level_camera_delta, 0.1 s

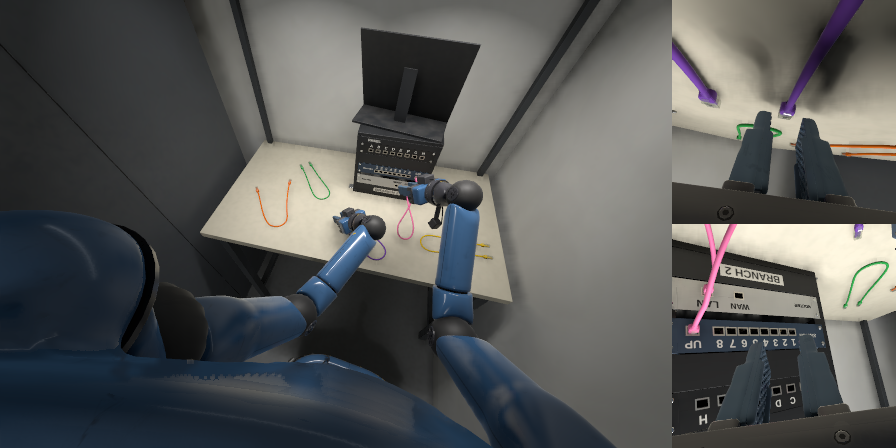R 226 545 535, -32 62 72, -91 0 -41, 26. L 13 713 547, -43 63 65, -83 0 -56, 22. Base. Camera 742, 0 81 59, 100 0 0

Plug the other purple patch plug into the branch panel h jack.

R500500500 L498508503501500501500 B500500500
